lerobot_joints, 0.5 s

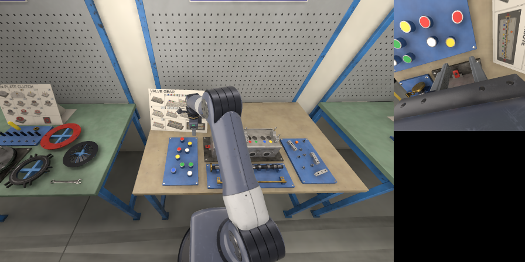R joints -17 57 60 0 63 107, 606 172 128, -1 0 -100, 100 1 -1, 42. Torso joints 588. Base. Head 0 48. Camera 21 154 778, 67 0 -74, 0 -100 0
{"j1.pos": -17.4, "j2.pos": 57.1, "j3.pos": 60.2, "j4.pos": 0.3, "j5.pos": 63.4, "j6.pos": 106.7, "grip.pos": 38, "t1.pos": 588.4, "forward.pos": 0.0, "left.pos": 0.0, "turn_left.pos": 0.0, "pan.pos": 0.1, "tilt.pos": 48.0}

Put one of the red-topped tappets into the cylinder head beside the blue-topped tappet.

{"j1.pos": -23.7, "j2.pos": 68.7, "j3.pos": 47.0, "j4.pos": 0.4, "j5.pos": 64.8, "j6.pos": 112.5, "grip.pos": 41, "t1.pos": 588.5, "forward.pos": 0.1, "left.pos": -0.1, "turn_left.pos": 0.0, "pan.pos": 0.0, "tilt.pos": 47.9}
